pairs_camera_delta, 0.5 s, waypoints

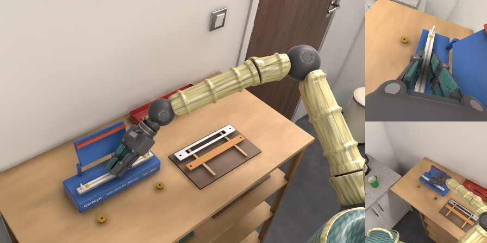R -213 148 1229, -64 77 8, -63 -58 52, 19. Base. Camera 1054, 9 -73 -68

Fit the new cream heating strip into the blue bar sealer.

position x=+0 y=+1 z=+2 rotation rx=+0.0 ry=-0.2 rz=-0.1 grip=+15 | base forward=+0 left=+0 turn_left=+0.0
